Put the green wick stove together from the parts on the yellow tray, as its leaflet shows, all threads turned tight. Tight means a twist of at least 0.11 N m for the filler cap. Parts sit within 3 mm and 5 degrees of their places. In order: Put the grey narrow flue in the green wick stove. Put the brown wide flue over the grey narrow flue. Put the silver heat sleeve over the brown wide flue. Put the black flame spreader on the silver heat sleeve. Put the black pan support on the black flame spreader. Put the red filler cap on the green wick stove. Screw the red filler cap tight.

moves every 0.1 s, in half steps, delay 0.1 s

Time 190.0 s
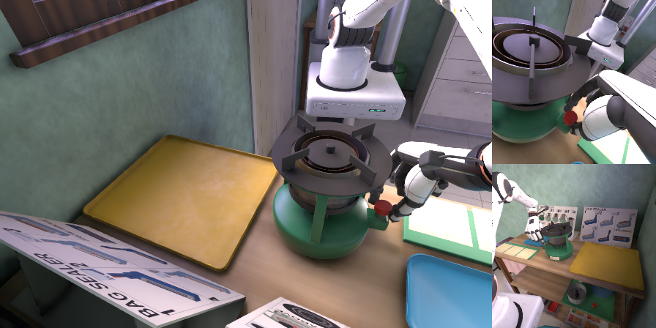C541 R564608340476597502508500600002t506550677i537586678m509562600r486558589l470557580e577514403

Rt515507497i491492497
Rt514509497i492491497
Rt512511497i494490498
Rt506500499i496501500
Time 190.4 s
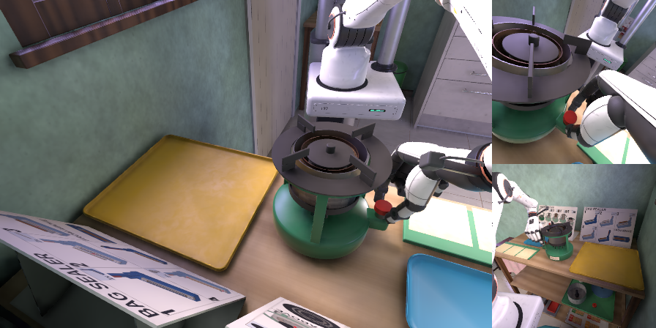C541 R564608340476597502509500600011t517544677i525590678m509562600r486558589l470557580e578514403

Rt504497499i498504500
Rt503496500i499506500
Rt498497500i502504500
Rt489499500i510501500
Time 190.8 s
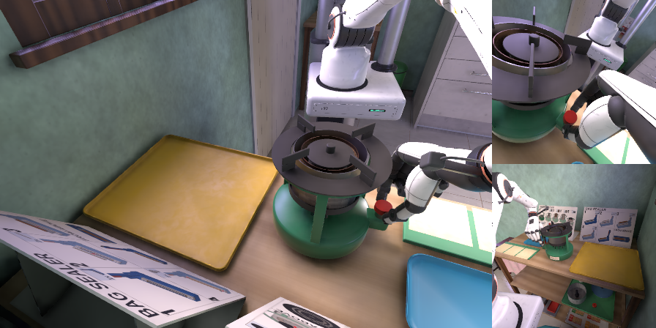C541 R564608340476597502508500600016t523541676i521594678m509562600r486558589l470557580e578514403

Rt481505500i517495500
Rt480509500i518491500
Rt487511500i511490500
Rt498511500i502490499
